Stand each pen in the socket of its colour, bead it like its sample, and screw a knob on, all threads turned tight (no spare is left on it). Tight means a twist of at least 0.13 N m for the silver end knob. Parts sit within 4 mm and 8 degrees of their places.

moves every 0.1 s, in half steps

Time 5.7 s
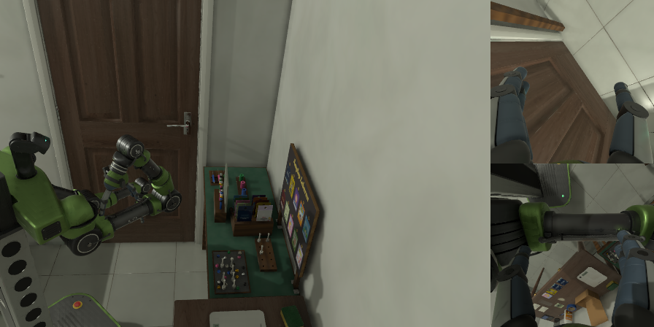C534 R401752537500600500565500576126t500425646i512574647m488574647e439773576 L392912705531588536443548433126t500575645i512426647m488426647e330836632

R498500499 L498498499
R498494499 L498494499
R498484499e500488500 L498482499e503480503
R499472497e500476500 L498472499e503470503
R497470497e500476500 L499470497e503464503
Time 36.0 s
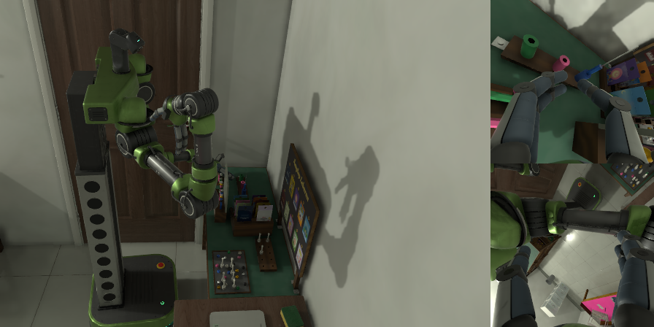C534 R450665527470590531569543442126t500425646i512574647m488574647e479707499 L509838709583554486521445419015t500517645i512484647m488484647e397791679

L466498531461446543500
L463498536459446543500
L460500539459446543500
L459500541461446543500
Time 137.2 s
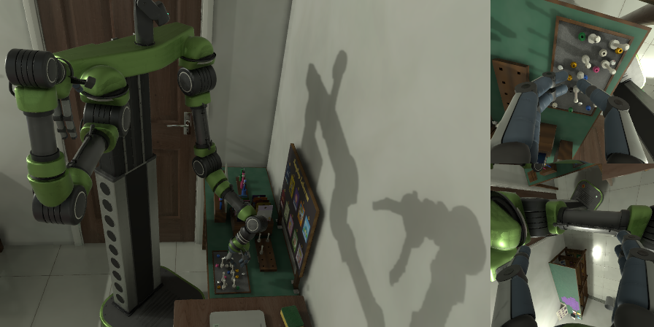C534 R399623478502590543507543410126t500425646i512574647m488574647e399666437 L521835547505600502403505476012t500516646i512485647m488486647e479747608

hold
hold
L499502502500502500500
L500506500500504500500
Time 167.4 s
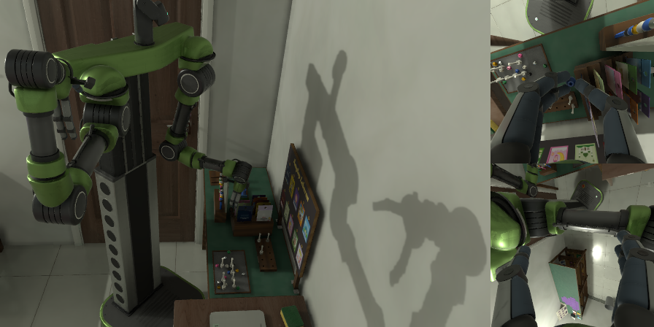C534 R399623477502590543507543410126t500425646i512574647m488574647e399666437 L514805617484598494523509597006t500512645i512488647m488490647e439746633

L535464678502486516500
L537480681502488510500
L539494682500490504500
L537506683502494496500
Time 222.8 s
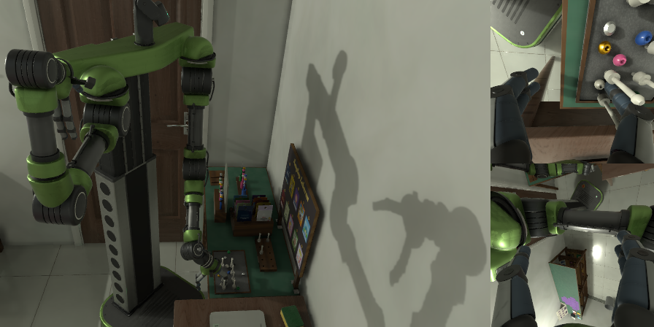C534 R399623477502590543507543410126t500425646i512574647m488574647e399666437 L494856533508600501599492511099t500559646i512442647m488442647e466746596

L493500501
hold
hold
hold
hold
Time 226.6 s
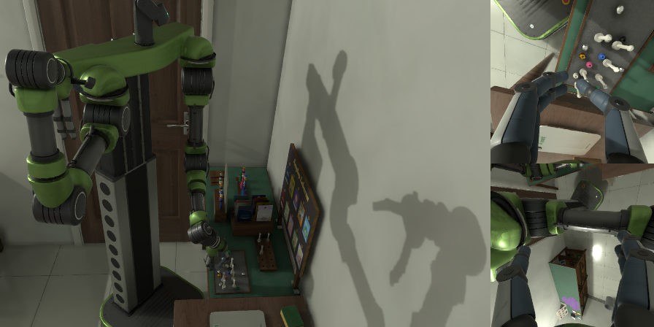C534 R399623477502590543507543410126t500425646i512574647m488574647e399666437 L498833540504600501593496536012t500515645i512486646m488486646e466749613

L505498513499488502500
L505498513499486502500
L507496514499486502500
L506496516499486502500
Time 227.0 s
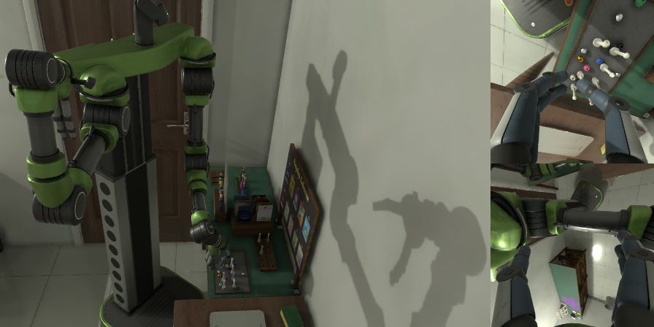C534 R399623477502590543507543410126t500425646i512574647m488574647e399666437 L499833542502600501591497542012t500515645i512486646m488486646e466749614

L506498516499486502500
L507498514498486504500
L507498514498486504500
L507498514501486503500
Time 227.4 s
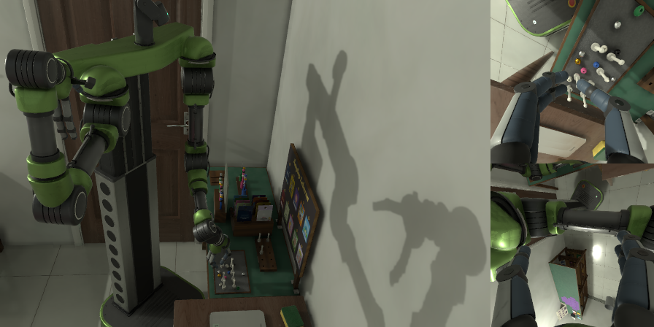C534 R399623477502590543507543410126t500425646i512574647m488574647e399666437 L500833543501600501587499549012t500515645i512486646m488486646e466749614

L506498516501488503500
L504498515499488502500
L504498515499488502500
L504498515499486502500
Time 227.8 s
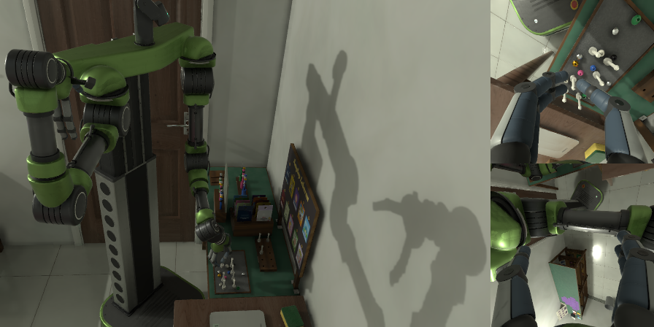C534 R399623477502590543507543410126t500425646i512574647m488574647e399666437 L501832545499600501583500555012t500515645i512486646m488486646e466749615

L507500514499486502500
L507502514499488502500
L504512511499490502500
L502522510
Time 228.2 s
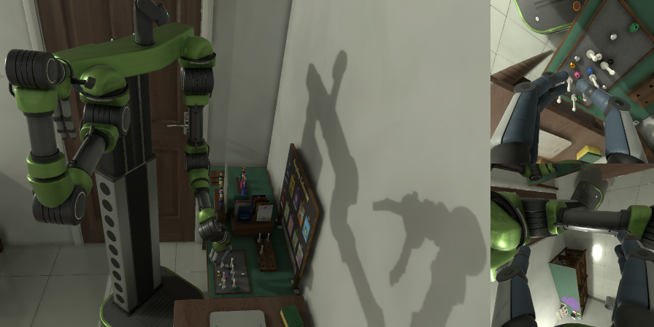C534 R399623477502590543507543410126t500425646i512574647m488574647e399666437 L502833547498600500579501561012t500515645i512486646m488486646e466749615

L500520504
L500512504
L499504502
hold
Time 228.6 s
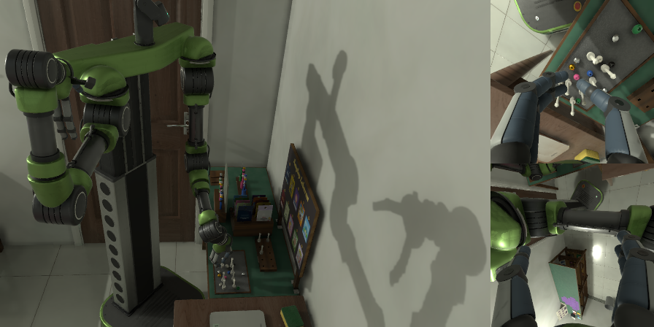C534 R399623477502590543507543410126t500425646i512574647m488574647e399666437 L502836548498600500579501562012t500515645i512486646m488486646e466749614

hold
hold
L502506501501496503500
L504514502503494503500
L504534502
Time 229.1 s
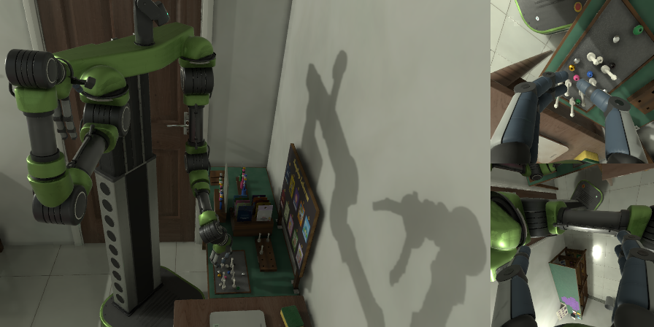C534 R399623477502590543507543410126t500425646i512574647m488574647e399666437 L502837548497600501578502563012t500515645i512486646m488486646e467749613

L504552502
L501566503
L501568503
L498562504
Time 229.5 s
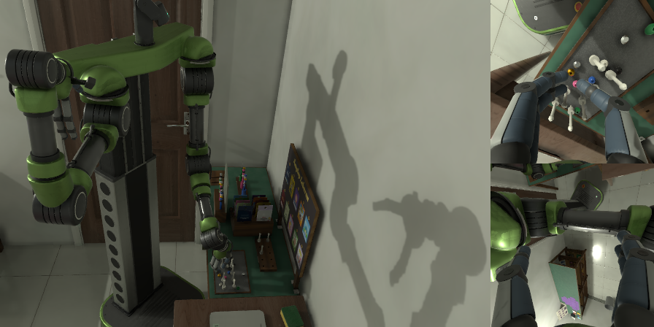C534 R399623477502590543507543410126t500425646i512574647m488574647e399666437 L503846548496600502577502564012t500515645i512486646m488486646e469748608

L499552502
L499544502
L500538500
L499526502
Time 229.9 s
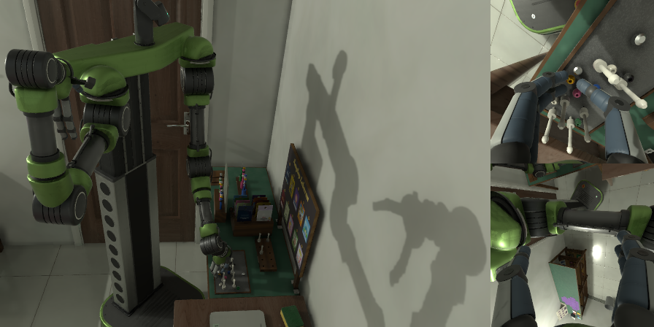C534 R399623477502590543507543410126t500425646i512574647m488574647e399666437 L503854548496600502577502564012t500515645i512486646m488486646e470747603

hold
hold
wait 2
Lt500501501
Lt500497501i500503501m500503501
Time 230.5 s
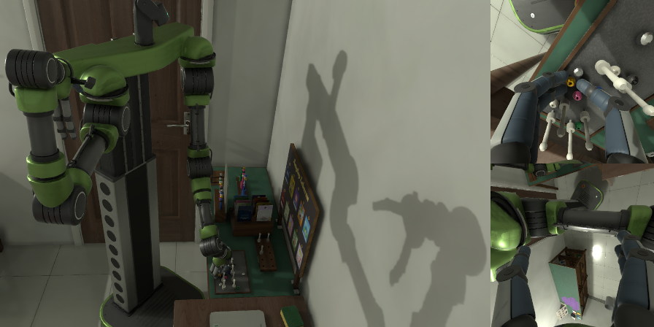C534 R399623477502590543507543410126t500425646i512574647m488574647e399666437 L503855547497600502577502564012t500515645i512486646m488486646e471747601

Li500504500m500504500
Lt500495500i500505500m500505500
Lt500494500i500506500m500506500
Lt500494499i500505500m500505500
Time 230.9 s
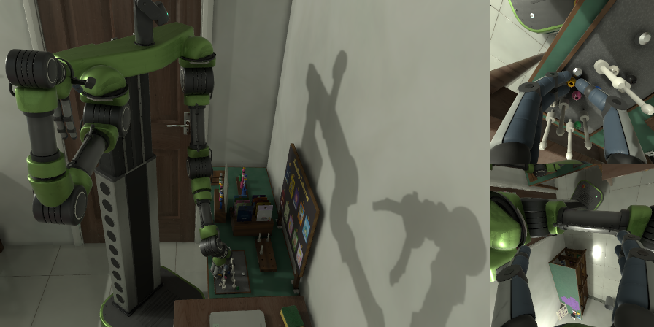C534 R399623478502590543507543410126t500425646i512574647m488574647e399666437 L503855548497600502577501564006t500513646i512490647m488490647e471747601

Lt500498499i500501500m500501500
L497502503t500496498i500501499m500501499
L497488503
L498470504
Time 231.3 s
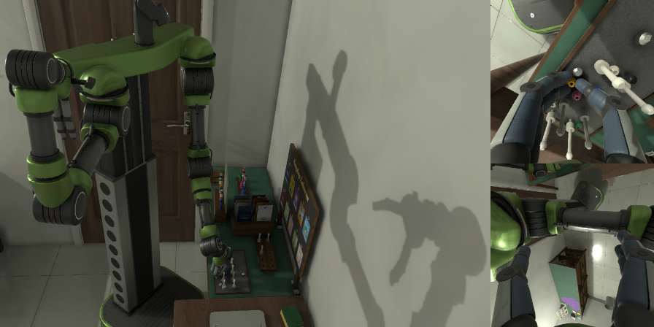C534 R399623477502590543507543410126t500425646i512574647m488574647e399666437 L503855547497600502577501564005t500513646i512490647m488491647e470747602

L498448504t500497499i500502499
L500434504
L499416502
L502404505
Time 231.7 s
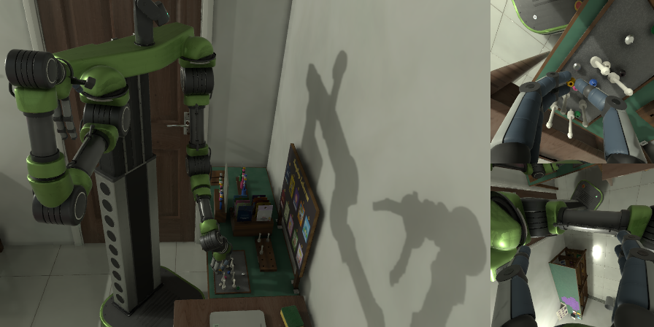C534 R399623477502590543507543410126t500425646i512574647m488574647e399666437 L503846548496600502577502564005t500512646i512490647m488490647e468749608

L509398524504498502500
L517402551508496501500
L533414590513490506500
L542428625518486508500
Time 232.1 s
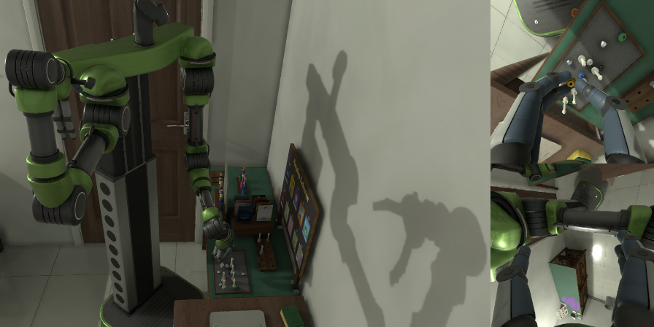C534 R399623477502590543507543410126t500425646i512574647m488574647e399666437 L505830553496600504576500565005t500512646i512490647m488490647e466750617

L545432648515478515500
L543430658511470520500
L541422659501458522500
L539418658495448522500
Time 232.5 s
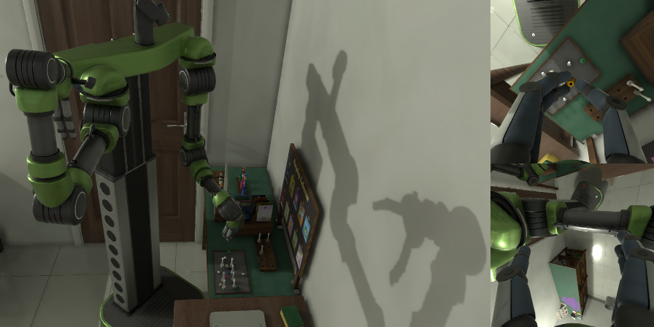C534 R399623478502590543507543410126t500425646i512574647m488574647e399666437 L512819576485598509565503576005t500512646i512490647m488490647e460749628

L543420658489438515500
L547426659488432508500
L549440665491430501500
L549454669496428494500
